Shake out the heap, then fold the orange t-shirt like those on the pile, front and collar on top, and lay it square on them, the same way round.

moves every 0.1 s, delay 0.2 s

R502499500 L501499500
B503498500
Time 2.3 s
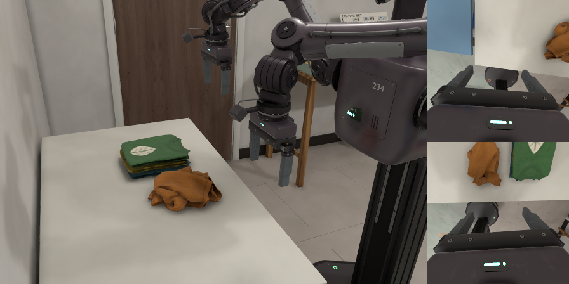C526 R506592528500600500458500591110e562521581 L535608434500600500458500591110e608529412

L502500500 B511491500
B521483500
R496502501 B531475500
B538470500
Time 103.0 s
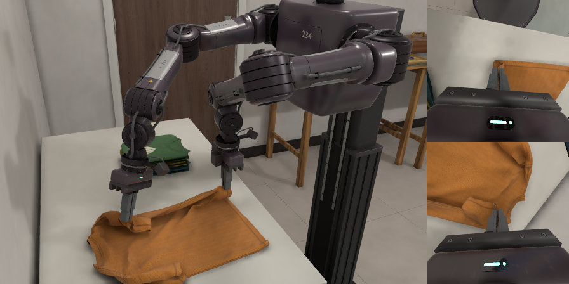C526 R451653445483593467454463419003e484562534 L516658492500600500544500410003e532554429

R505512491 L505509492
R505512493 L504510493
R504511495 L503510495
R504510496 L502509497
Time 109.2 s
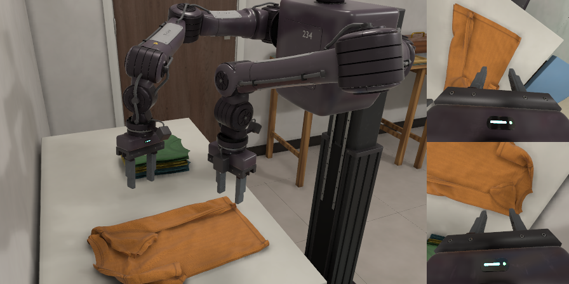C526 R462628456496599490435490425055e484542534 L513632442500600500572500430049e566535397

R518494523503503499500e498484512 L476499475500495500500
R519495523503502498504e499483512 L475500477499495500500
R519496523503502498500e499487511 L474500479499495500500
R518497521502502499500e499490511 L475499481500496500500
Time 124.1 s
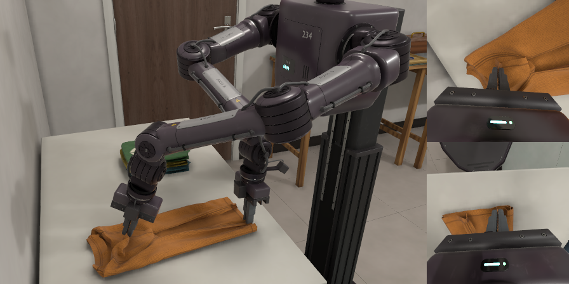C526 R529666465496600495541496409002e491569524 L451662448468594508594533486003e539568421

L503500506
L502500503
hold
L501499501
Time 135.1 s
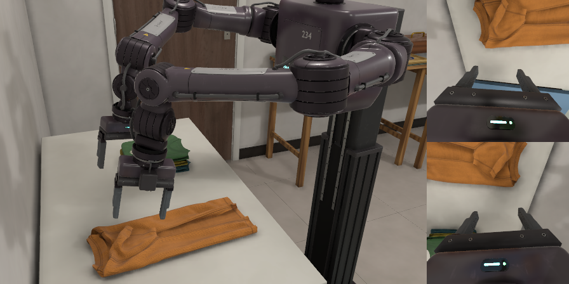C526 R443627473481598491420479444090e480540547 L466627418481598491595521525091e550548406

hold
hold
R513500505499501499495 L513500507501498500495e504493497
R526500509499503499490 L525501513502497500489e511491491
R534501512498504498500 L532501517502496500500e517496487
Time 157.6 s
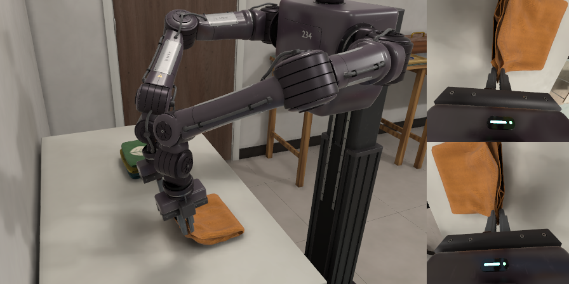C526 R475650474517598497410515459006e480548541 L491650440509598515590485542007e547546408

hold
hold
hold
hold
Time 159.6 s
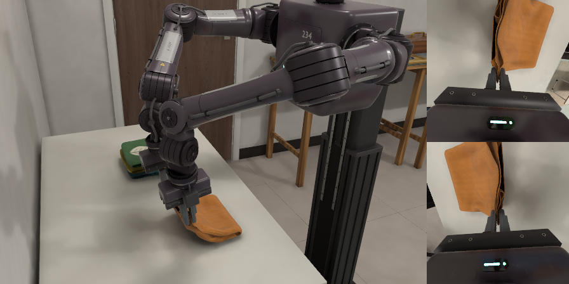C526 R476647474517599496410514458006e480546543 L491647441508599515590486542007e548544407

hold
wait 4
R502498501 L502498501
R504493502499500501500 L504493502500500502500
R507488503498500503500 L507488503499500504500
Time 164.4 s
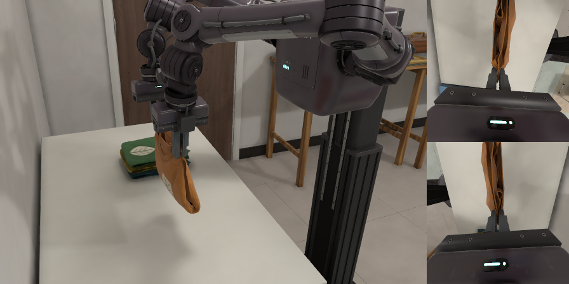C526 R470603477506599487409500458005e484520558 L486603444494599513591500542005e559520407

hold
hold
hold
hold
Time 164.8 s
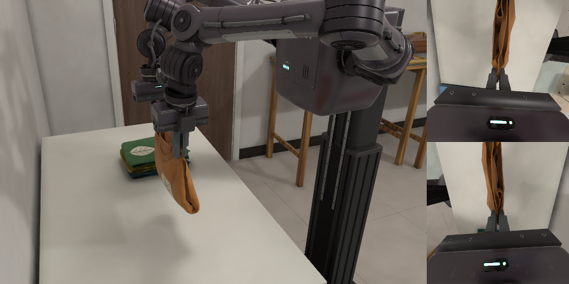C526 R470603477506599487409500458005e484520558 L486603444494599513591500542005e559520407

hold
hold
hold
hold
hold
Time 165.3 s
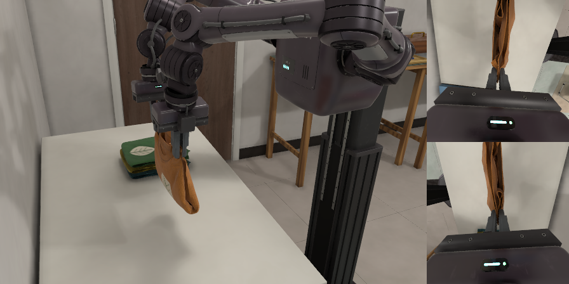C526 R470603477506599487409500458005e484520558 L486603444494599513591500542005e559520407

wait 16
B500499500
B500492500
B500482500
L500499504499500500500 B500470500
B500460500
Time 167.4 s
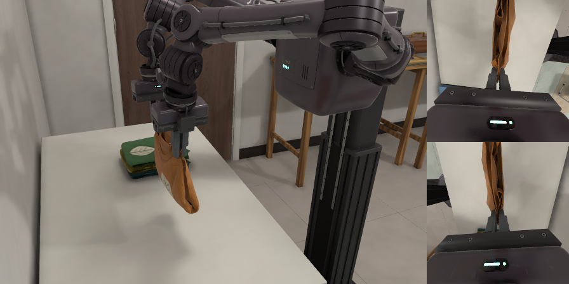C526 R469603479505599488410500457005e482520561 L485603445494599514591500542005e557520410

B500452500
B500446500
L501499500 B500442500
B500441501
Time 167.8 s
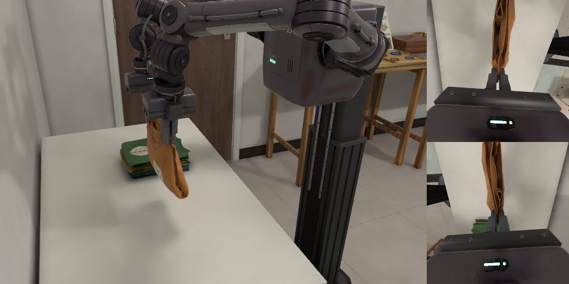C526 R460603499506599487409500458005e473520580 L475603466494599512591500542005e548520429

B500442501
B500444500
B500449500
B500457500
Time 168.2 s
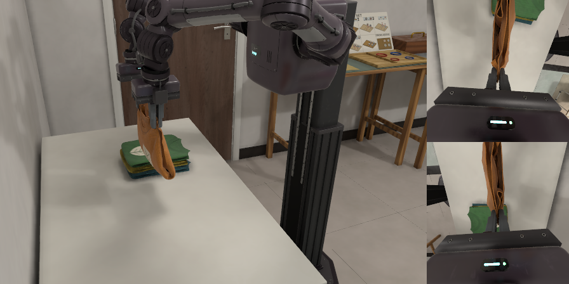C526 R449603522506599487410500457005e462520603 L465603489494599513591500542005e538520453

B500466500
B500475500
B500486500
hold
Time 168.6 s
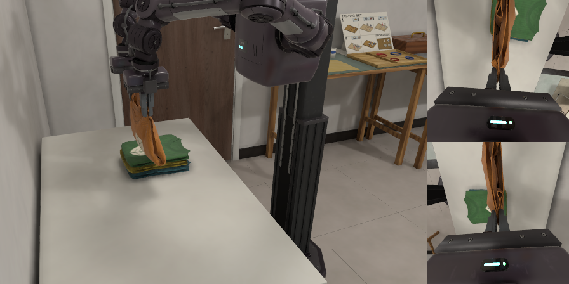C526 R442603537506599487410500457005e456520617 L457603504494599512591500542005e531520467

hold
B500500500
hold
hold
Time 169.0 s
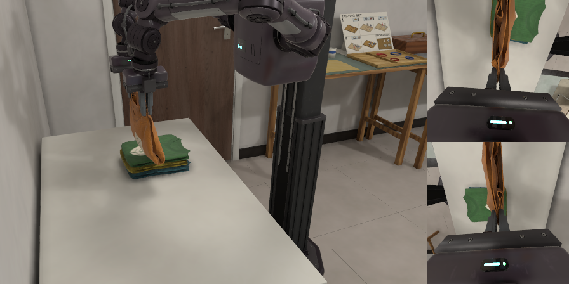C526 R442603537506599488410500457005e455520618 L458603504494599513591500542005e530520468

hold
hold
hold
hold
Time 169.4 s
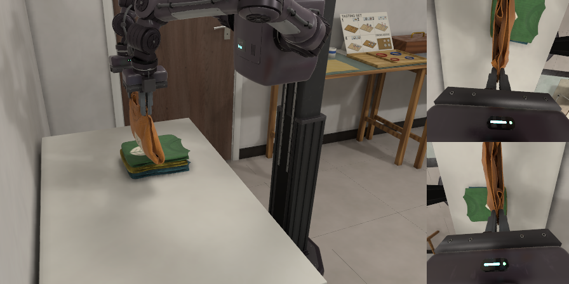C526 R442603538506599487410500457005e455520619 L457603505494599513591500542005e530520468

hold
hold
R498500504499500503500 L498500504499500503500
R495501507497500505500 L495501507497500505500
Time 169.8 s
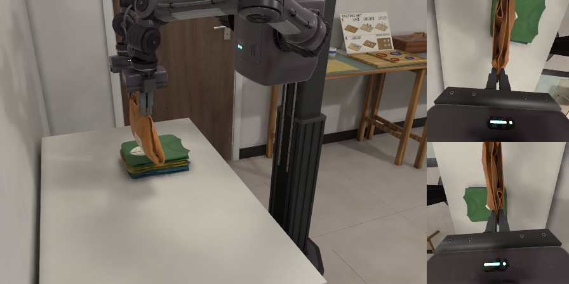C526 R442603538506599487410500457005e455520619 L457603505494599513591500542005e530520468

R494501510497501507500 L494501509496501507500
R493500511496501508500 L492500510496501508500
R492500511496500509500 L491500510497500509500
R491501511496500510500 L491501511496500510500
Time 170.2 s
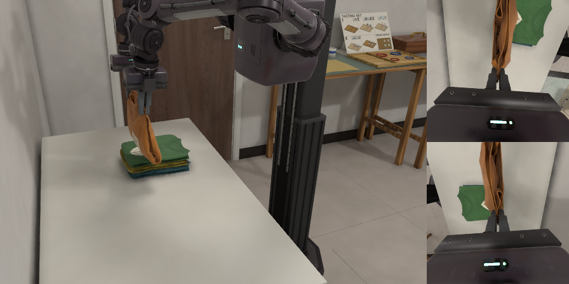C526 R439604541496598483410489458005e455520625 L454604508485599508590511541005e530520469

R491501511496501510500 L490501512496501511500
R491501512495501510500 L489501512496501511500
R490501512495501511500 L490501512495500511500
R490500513495501511500 L490501513495501511500
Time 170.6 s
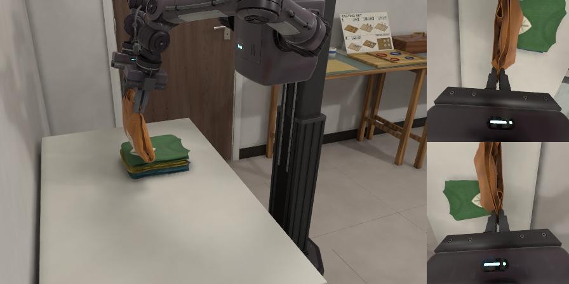C526 R434605546481595476412473460005e455521634 L449605513470595502588527540005e529521469

R490500513496500511500 L489500513495501511500
R491501512496500511500e503502517 L490500511496500510500e491498508
R491501511495501510500 L491501511496501510500
R491500511496501510500 L491500510496501510500
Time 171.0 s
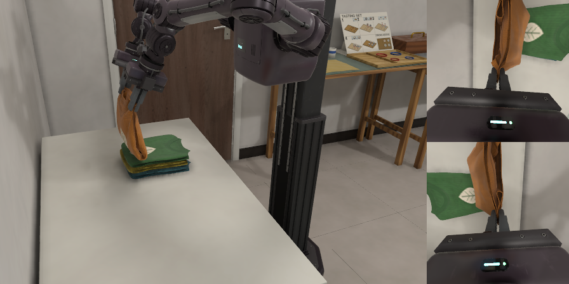C526 R429605551466589470418456463005e456522643 L444605518455589496583543536005e526520472

R492500511496501509500 L492500510496500510500
R493500510496501508500 L492500509496500509500
R494499508497500507500 L493500508496501508500
R495499507498500507500 L495499507497501506500
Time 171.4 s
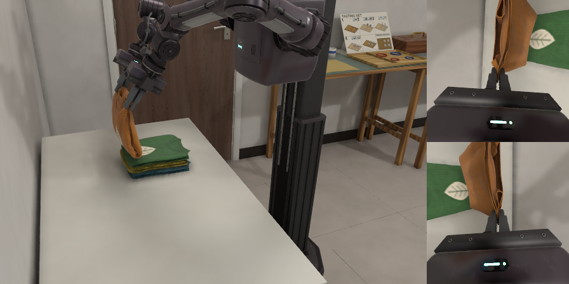C526 R425606556454582465424443468005e457525651 L440606523443582491576557533005e522521475

L498499504499500504500
R501499501
hold
hold
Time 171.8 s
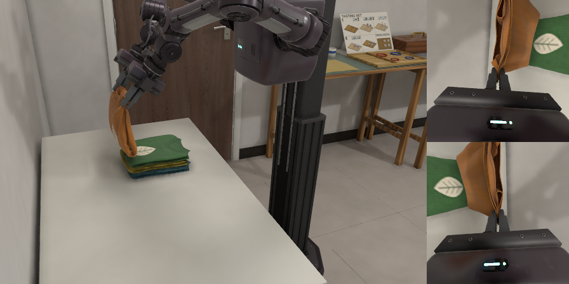C526 R424606558449578464427439469005e458526654 L438606525438578489572562531005e520521477

hold
hold
R501499499 L502499499
hold
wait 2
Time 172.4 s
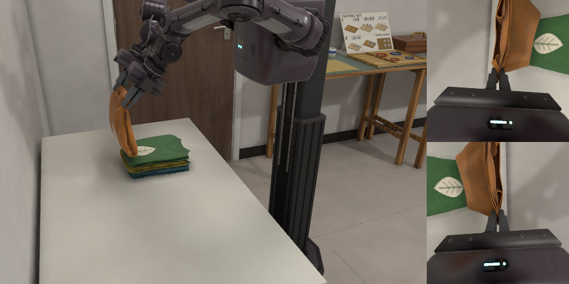C526 R423606558449578464427439469005e458526654 L438606524438578489572562531005e521521476

hold
hold
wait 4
R499502499 L498503499
R497505498499500500500 L496506498
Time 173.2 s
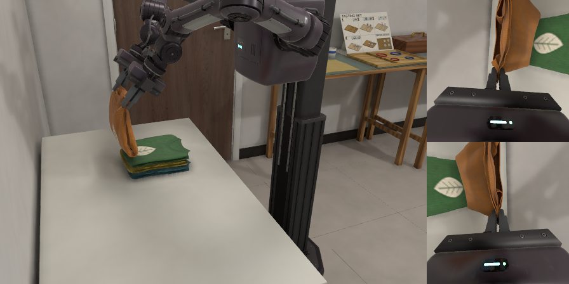C526 R424606558449578464427439469005e458526654 L438606524438578489572562531005e521521476

R496507498 L496508498
R497508499 L497507499
R499508500 L498507500499500500500
R501507500 L500507500
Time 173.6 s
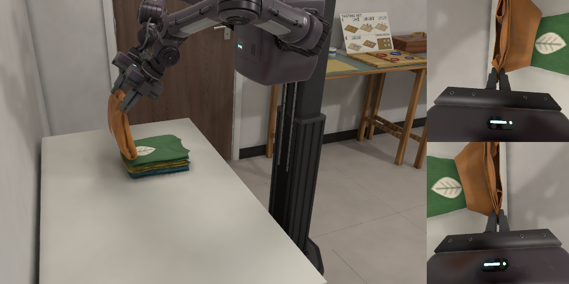C526 R421609557450578463427439469005e457528653 L436609524438578489572562531005e519523477

R502506501499500501500 L503507501e497502502
R505506502 L506506501500500501500e499501501
R513505505499500502500e501500501 L512504504500500502500
R520504507499500503500e502499504 L520504508499500502500
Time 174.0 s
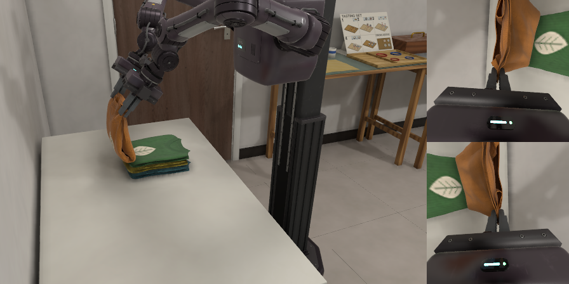C526 R422612558449578463427438470005e457530654 L436613524438578489573562530005e518524478

R526503509499500503500 L526504510499500503500
R529504511499500503500 L529505511499500503500
R528506511 L528506511499500502500
R526509511500500502500e499515507 L525508511499500502500
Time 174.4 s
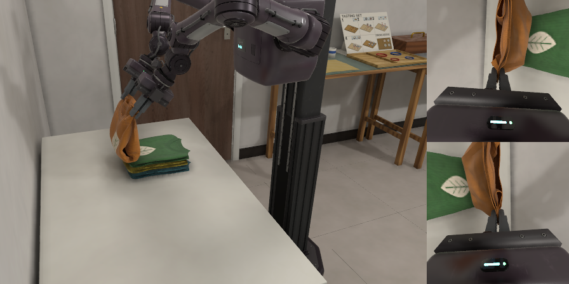C526 R432615562446575461430435471005e458531657 L446615528435575488570565530005e518524478

R524511510e498517505 L524511510499500502500
R524513509499500502500e499512503 L524514510
R524515509e499514503 L524516509499500502500e488507513
R524516509499500502500e499521506 L524516508e486508515
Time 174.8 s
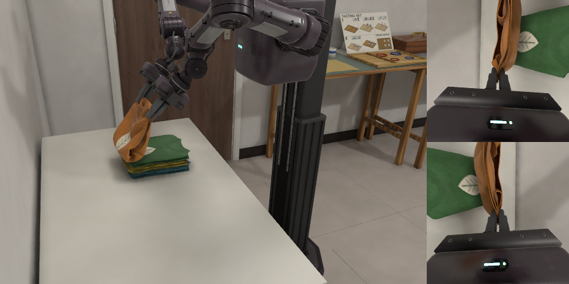C526 R443620567444573461432433471005e458536659 L457620533434574487569567529005e514526481

R522517508e501521507 L522517509499500502500
R520518507499500502500e503520509 L520518508
R518519506e506521513 L518519507499500501500
R517518505e506517513 L517519506499499502500
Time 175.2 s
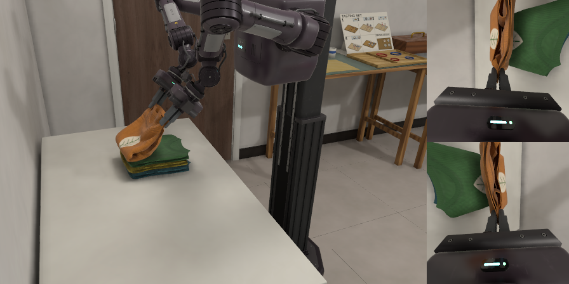C526 R452628571443572460433431472005e458545663 L466628537432572487567569528005e508531488

R515516504499499501500e503504506 L514517505
R512514502499499502500e497500497 L511514504500500501500
R509512501e496509494 L510514503500500501500
R508512501499500501500e500524499 L509513502
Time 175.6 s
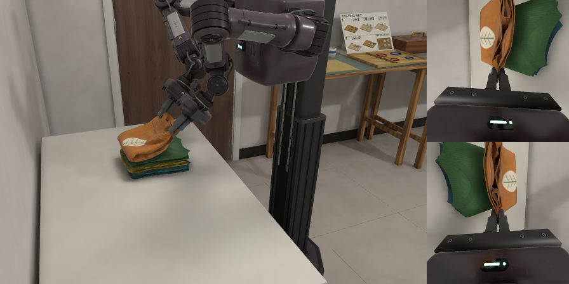C526 R458636573442571460434430472005e459549665 L472636540431571486566570528005e503539495

R506512502499500502500e501531497 L508513502499500501500
R504512503e498527492 L508514503
R505512502499500502500e497523488 L507513502499500501500
R505511501e497519488 L506512501500500501500
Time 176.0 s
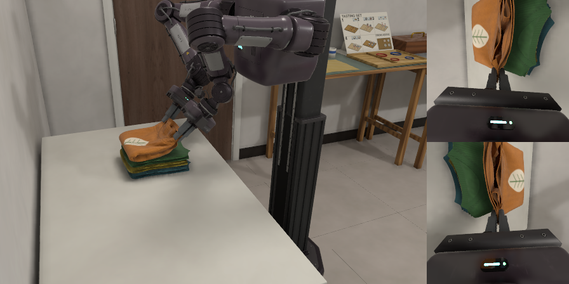C526 R461642575441570459435429472005e459561663 L475642541430570485565571527005e500545500

R505511500e498517489 L506512501500500501500
R504510500e501515493 L504510501
R503508501499500501500e502512497 L503509501
R503504501e502507499 L503505500500500501500
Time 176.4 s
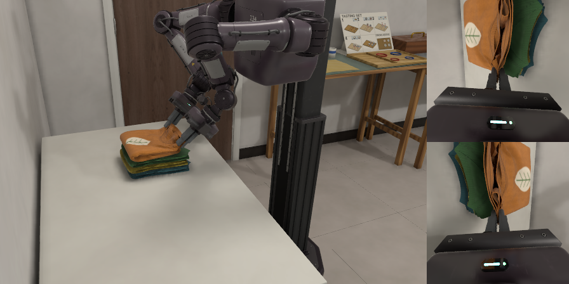C526 R462647575440569459436428473005e458568659 L476647542429569485564572527005e499550503

hold
hold
hold
hold
hold
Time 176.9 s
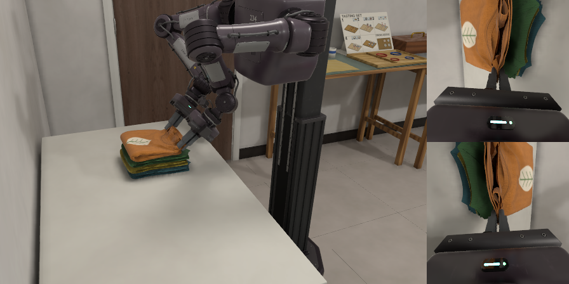C526 R463649575440568459436428473005e459570659 L477649542429569485564572527005e498551503

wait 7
R502502499500500501500 L502501500499500501500
R503504499e502509497 L502503500
R503504499500501502500e502513498 L502504500499500502500
R503505500e502512496 L503505500
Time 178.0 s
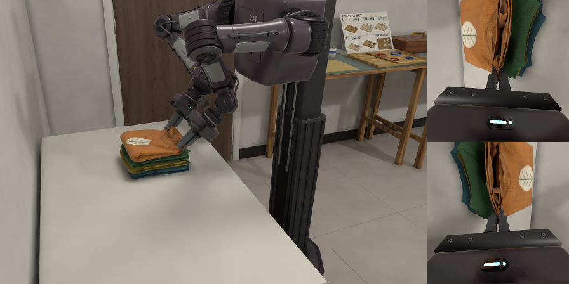C526 R463649575440568459437427473005e459572658 L477649542429568485564572527005e498553504

R503505500500500502500e502511497 L503505500500500502500
R502505500e504509499 L502504500500500502500
R502504500e503505500 L502503500
Re501502500
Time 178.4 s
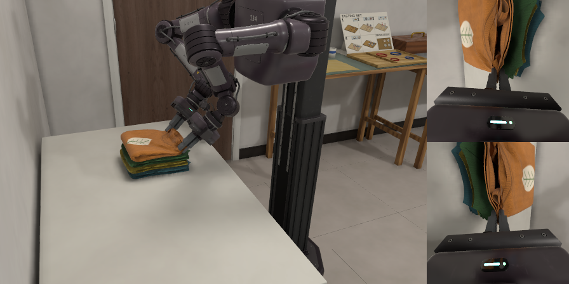C526 R463651575438566458438426474005e460577656 L477651542427566484561574526005e498556506

hold
hold
hold
R502502500501500499510e502499504 L501500500500500500510
R501501499501500499508e504500507 L500499500500500499508
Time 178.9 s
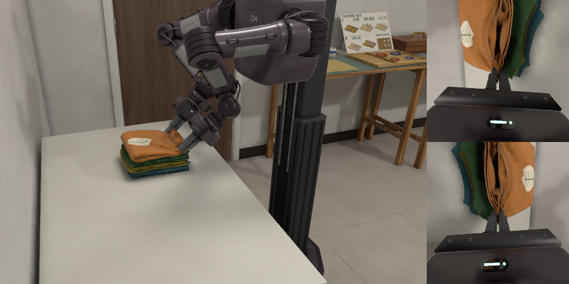C526 R463651575437566458439425474005e460577656 L477652542426566484561575526005e498557507

Re505501508 L500499499
R501501500501500499515 L500499499500500500514
R501501500e505500509 L500499499
R500499499500500500511e506502509 L500498500500500500513
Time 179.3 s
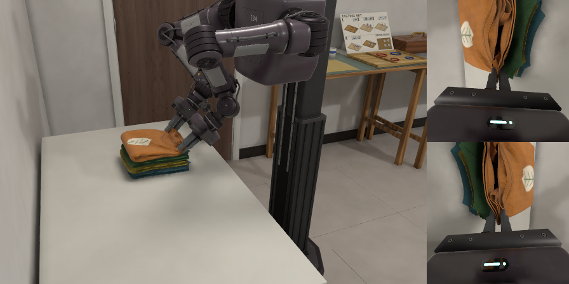C526 R463651575437566459438426474015e461578659 L477651541427566484562574526013e498556506

R501498499e505501508 L501497500
R501498499e504500507 L502500500501500499500
Re502499505
hold
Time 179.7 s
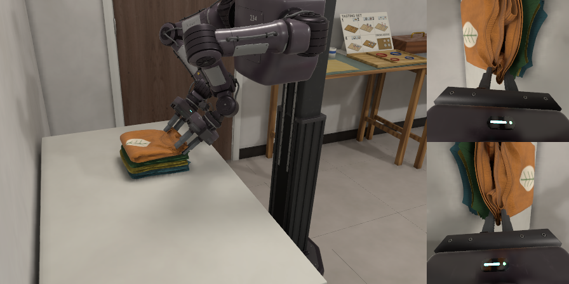C526 R462651575438566459438426474025e464578662 L476650541427566484562574526026e498554505

hold
hold
hold
R505499500501500497500 L504498500501500498500
R508497501502500495500e507492518 L506496500502500495500
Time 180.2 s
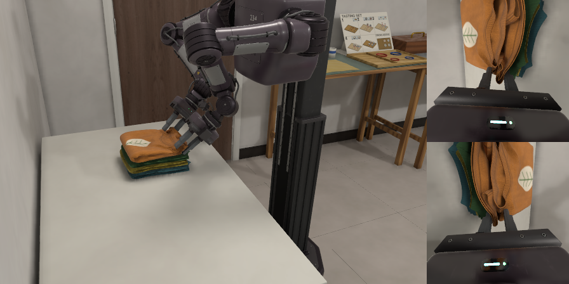C526 R462651575438566459438426474025e464579662 L476650541427567484562574526026e498554505

R510495501502500493500e510489521 L508495502503500494500
R511494502503500493500 L509495503503500493500
R510495503503499493500 L510496503503500493500
R510497503503499493500 L510497504503500493500
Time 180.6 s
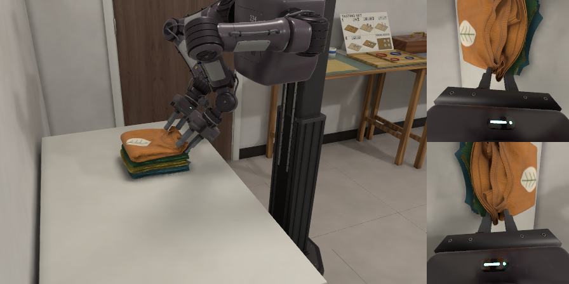C526 R465649575444574461432433471026e467574670 L479649542433573487568567529026e499548501

R512498503503500493500 L509497504503500493500
R512498504503500493500 L509497503503500493500
R511499505503499493500 L509498503503500493500
R511499505503499492500 L509497504503500493500
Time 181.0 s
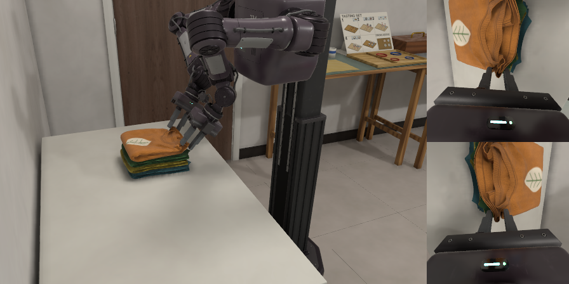C526 R468647576452580464425442469026e472571677 L483648544442581490575558532026e501544496

R511499505504500492500 L510496504503500493500
R510498506504500492500 L511496503503500493500
R511496506504500492500 L511495503504500492500
R512494506504500491500 L512493503504500492500e508489488
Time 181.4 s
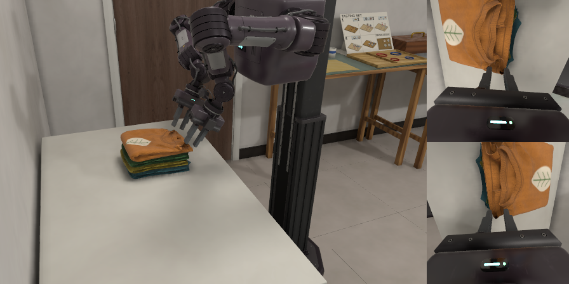C526 R472646579462587468419452466026e472575674 L486646545451587494581548534026e504542491

R511493506504500491500 L512492502503500492500e508491488
R510493506504500492500e488496487 L511492502503500493500e508494488
R509493505504500494500e488493489 L510493502503500494500e509494490
R507495504503500495500e492493493 L508494501502500495500
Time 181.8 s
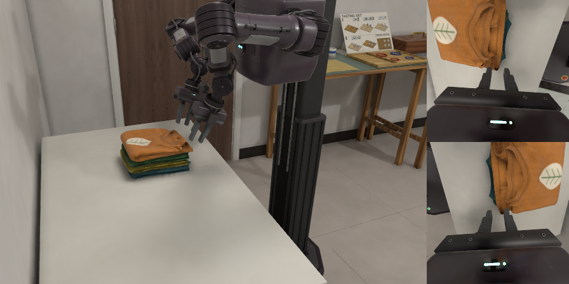C526 R476643582474592473414465464026e467576669 L491643547462592499586536536026e507538486

R504497502 L505497500501500497500
L503499500
hold
hold
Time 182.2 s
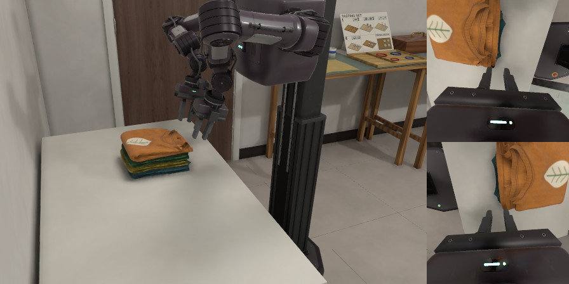C526 R478642583478594475412470463026e465574668 L493642547467594501588531537026e509537484

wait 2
L501500499
R502500499
L501500499
hold
R501499499
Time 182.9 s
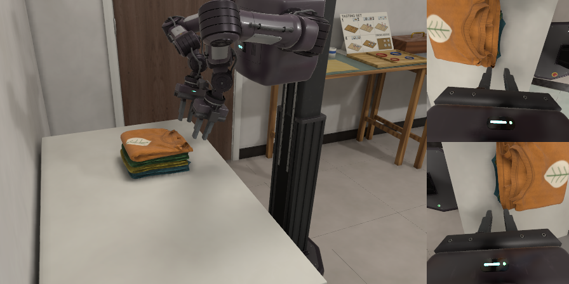C526 R478642583478594475412469463026e465574667 L493642547467594501588531537026e509537484

hold
R496498498501500500500 L497499499500500499500
R490497497502501499500e492491491 L492497497499500498500
R486498495503501499500e488486489 L487497494498499498500
R484498494503500500500e489487489 L484498493498499498500
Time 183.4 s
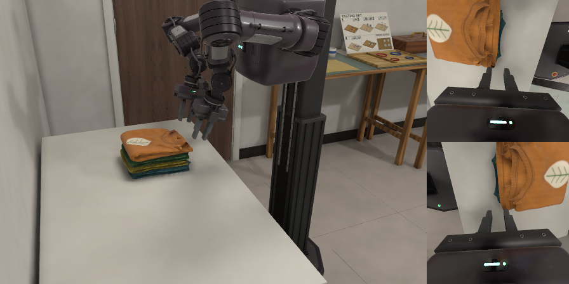C526 R477642582478595476412470463026e463572666 L492642546468595500588530537026e509536483

R484498494503500500500e490489489 L484498494498499498500
R484499494e492487492 L485499494499499498500
R485502493501501500500e493490495 L486502494499500499500
R488507493e495493496 L487506494
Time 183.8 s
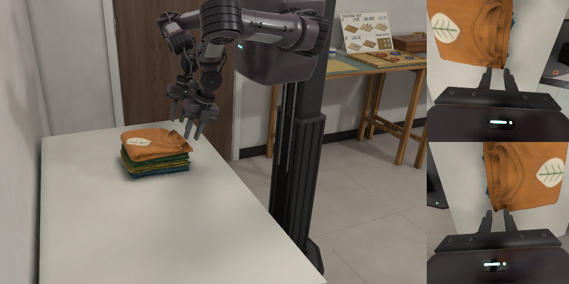C526 R469641580479596480412472462026e459567661 L484641544471596497588528537026e509535483

R490511494500500500500e497496497 L490510496
R492512496 L492511496
R496508497 L496508498
L499502499
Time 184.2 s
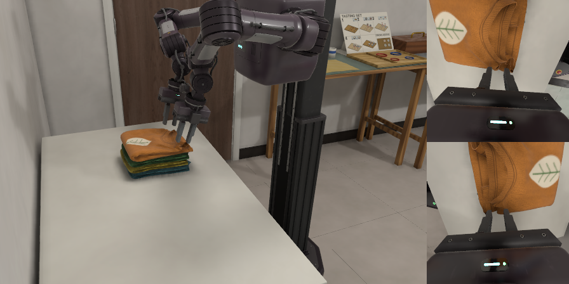C526 R463645577479596481411473463026e458565660 L479645542472596496589528537026e509538483

hold
hold
R501499500
hold
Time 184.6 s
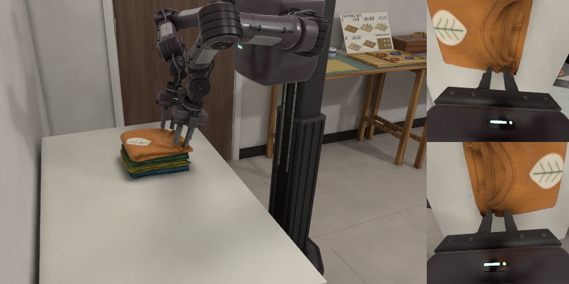C526 R462647577479596481411473462026e458565660 L478646541471596496589528537026e509538483

hold
R501499500
hold
R501499500
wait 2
R501500500 L501501499
